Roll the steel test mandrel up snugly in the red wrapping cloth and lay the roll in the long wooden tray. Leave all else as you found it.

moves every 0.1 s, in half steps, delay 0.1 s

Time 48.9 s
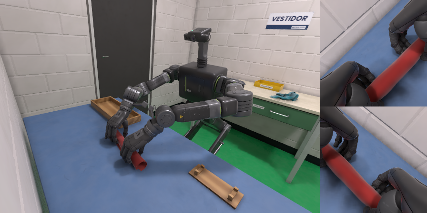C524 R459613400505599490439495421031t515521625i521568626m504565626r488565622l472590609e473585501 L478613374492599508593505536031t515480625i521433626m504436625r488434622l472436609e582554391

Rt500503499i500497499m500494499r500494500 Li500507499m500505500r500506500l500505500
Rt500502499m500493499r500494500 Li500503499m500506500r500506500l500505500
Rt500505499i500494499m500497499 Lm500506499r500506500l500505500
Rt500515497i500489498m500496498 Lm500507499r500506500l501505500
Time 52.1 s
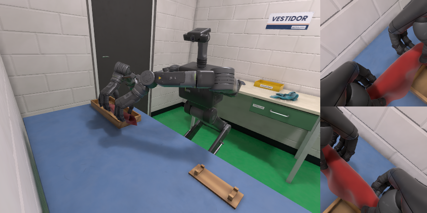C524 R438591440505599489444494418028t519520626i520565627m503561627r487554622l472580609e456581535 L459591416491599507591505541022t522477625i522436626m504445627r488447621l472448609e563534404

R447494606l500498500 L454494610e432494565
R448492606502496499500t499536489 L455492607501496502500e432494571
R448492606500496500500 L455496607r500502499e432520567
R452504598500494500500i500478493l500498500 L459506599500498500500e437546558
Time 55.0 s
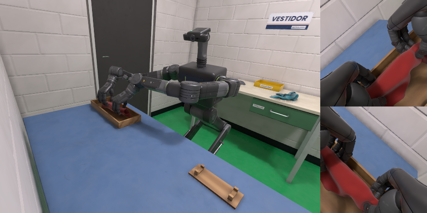C524 R422604481506599489448494415018t518527625i521562627m503557626r487553621l472573609e459585575 L445606458491599506588505546020t523476625i522436627m504445626r488449621l472449609e539557424

R520536518 L515514515e500510500
R519540514 L512512513e500508500
R516540513i499489497r500501500 L508506508i498521493e498504501
Rt498511498m500493498 Lt495467489
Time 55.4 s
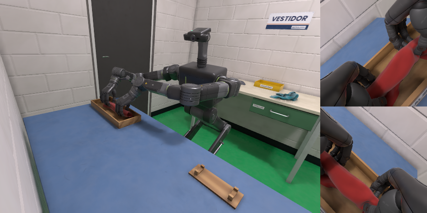C524 R424606484504599488448492415020t518526624i522563627m504560626r487554621l472573609e461585579 L448611461491599506588505546021t523476625i522436626m504445627r487448621l472449609e540560423

L503494501
Rr501500500 Lm501512495
hold
hold
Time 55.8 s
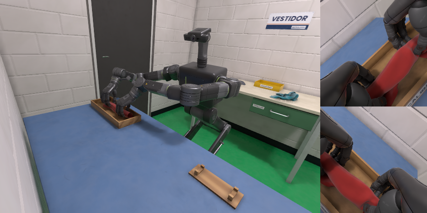C524 R425606484504599488448491415022t518525625i521564627m504561627r487556621l472573609e461585580 L448611462490599506589506546021t523476625i521436627m504445627r487448621l472449609e540560423

hold
Rr499500500 Lt496466489
hold
hold
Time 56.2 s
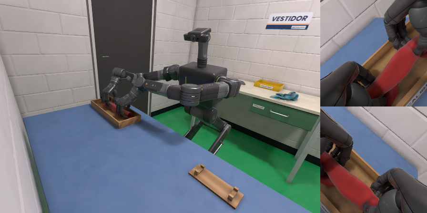C524 R425607484505599488448492415023t518524625i521564627m503561627r488557621l472573609e461585580 L448611462491599506589506546021t523477625i521436627m505445627r487448621l472449609e539560423

hold
hold
hold
hold
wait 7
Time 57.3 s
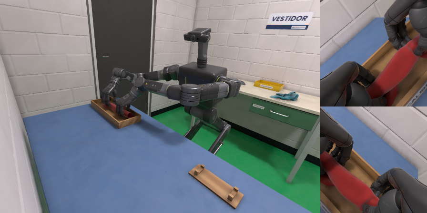C524 R425607484505599488448492415024t519524625i521565627m503561627r487557621l472573609e461585580 L448611462491599506589505546021t523477625i521437627m505445627r487448621l472449609e539560423

hold
hold
L503496501502500499500
hold
hold
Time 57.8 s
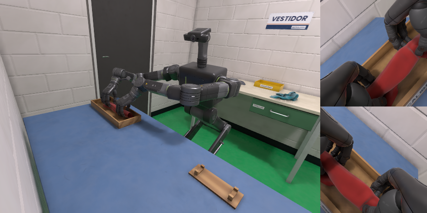C524 R425607484505599488448492415025t519523625i521565627m503562627r487557622l472573609e461585580 L448611462491599506589505546021t523477625i521437627m505445627r487448621l472449609e539560423

hold
R509530505
hold
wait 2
Rt497515497
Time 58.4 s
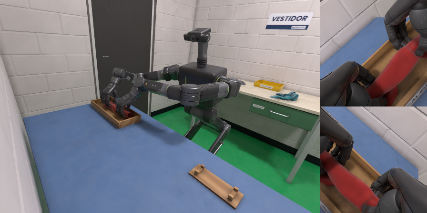C524 R425607484505599488448492415026t519522625i521565627m503562627r487557621l472573609e461585580 L448611462491599506589505546021t523477625i521437627m505445627r487448621l472449609e539560423

Rt497517497i500486496
Rt497518496m501490497
Rt498520496i499485496r501499500 L502496499
Rt498521495l500499500
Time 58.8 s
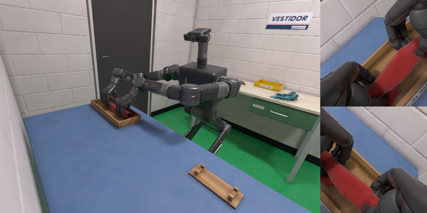C524 R425607484505599488448493415027t519522625i522565627m504562627r487557621l472573609e461585580 L448611462491599506589505546021t523477625i521437627m505445627r487448621l472449609e539560423

Rt498522495i499484495m500489496r500498499
Rt498523495i499483495r500498499
Rt498525494i499482495l500499500
Rm501488496
Rt498527493i499481494
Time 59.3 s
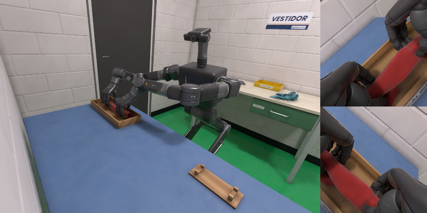C524 R425607484505599488448493415027t519522625i521565627m503562627r487557621l472571609e461585580 L448611462491599506589505546021t523477625i521437627m505445627r487447621l472449609e540560423

Rt498528492l501499500
Rt499529492i499480493m501487495
Rt499530491i499479493l500499500
Rt499532491l500499500
Rt499533490i500478493m502486495r500498499
Rt499534489l500498500
Rt499535489i499477492
Rt499536488i498476492m501485494
Rl501498500
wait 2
Rl500499500
Rl500499500
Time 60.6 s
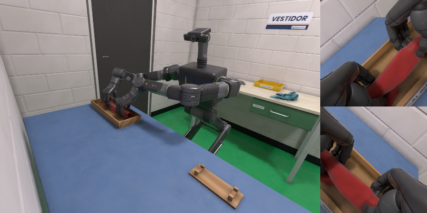C524 R425607485505599489448493415027t520522625i521565628m504562628r487557621l473567609e461585580 L448611462491599506589505546021t523477625i521437627m505445627r487447621l472449609e540560423

hold
Rl500498500
R508528503t499535489i499477492m500486494r501499500l500499500 L502498499t498467489i499520493r501502499
R507524501t497523494i499488496m500496497r500507501l500505501 L500498500t496479494i500509497m499500498r500492501l497491502
R507520501t496501499i500507499m500511499r500517502l500513501 L499498498t493500499i501490500m499482500r500478502l498478503
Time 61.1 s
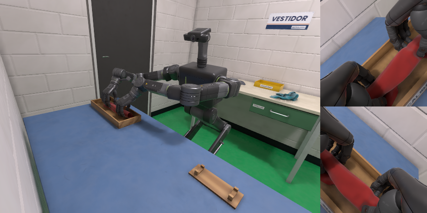C524 R425608485505599489448493415027t520521626i522566628m504562627r488557621l473565609e461585580 L448611462491599506589505546021t523477625i520437627m505445627r488447621l472449609e540560423

R505514502t496488499i500517498m501522498r500522501l500521500 L498498496t492514499i501483499m500474500r500474501l499469501
R504506500t496484499i500517498m500521499 Lt493517499i500481498m500472499r500475499l502475498
R504494498i500515498m500514499r500511499l500509499 L501498497i500485498r500486499l502485498
Rt499494499i500506499r500508499l500503499 L504498498i500493500m500493499l502492498
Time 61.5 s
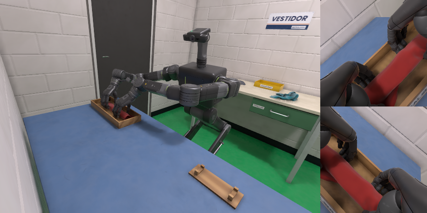C524 R425609485506599490448495415057t515511625i521583626m504583625r488579622l472586610e461586580 L447611461491599507589505546057t515490624i521418625m504417626r487418622l471417611e540560423

R504496498t500499500i500501500m500501500 L501498497t500501500r500498500
Lm500501500
R499498498 L499500498i500501500l500500499
L499500498l500500499
